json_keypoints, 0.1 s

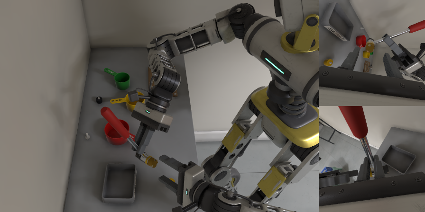R 537 -29 222, 65 38 -65, 28 -92 -26, 11. L 499 51 195, 28 -92 -26, -21 -32 92, 59. Base. Camera 749 478 991, -33 -59 -73, -88 48 0
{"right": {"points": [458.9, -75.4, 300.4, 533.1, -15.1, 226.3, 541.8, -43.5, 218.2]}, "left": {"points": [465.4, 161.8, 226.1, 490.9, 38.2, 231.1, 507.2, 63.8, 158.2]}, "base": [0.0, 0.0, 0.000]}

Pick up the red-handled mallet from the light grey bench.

{"right": {"points": [458.6, -75.6, 301.1, 534.4, -20.2, 225.7, 540.0, -38.7, 220.5]}, "left": {"points": [467.0, 154.1, 222.9, 492.9, 31.2, 225.5, 508.3, 55.5, 156.8]}, "base": [-0.2, 0.0, 0.000]}
